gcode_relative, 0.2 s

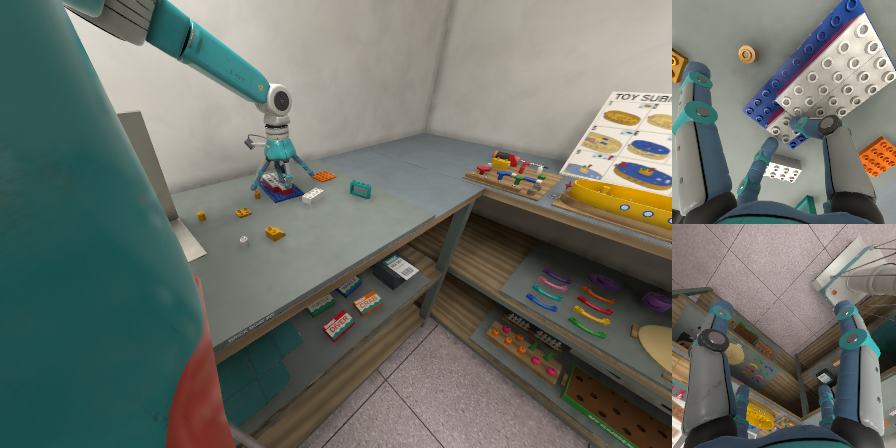R 456 -360 351, 0 0 -100, 1 100 0, 126, tips 0 -73 123, 72 0 123, 0 72 123, -72 0 123. L 393 644 55, 1 1 -100, 9 100 1, 23, tips 0 18 122, 90 0 114, 0 -18 123, -90 0 114. Base. Head 52 34. Camera 131 69 327, 51 65 -57, 78 -62 0

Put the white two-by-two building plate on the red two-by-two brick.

T2 G91 G1 X0.0 Y0.0 Z0.0 A0.0 B0.0 C0.0 S29.7
T2 M100 (thumb) 0.0 1.2 0.0
T2 M100 (index) 2.1 0.0 -2.1
T2 M100 (ring) -2.4 0.0 -2.2
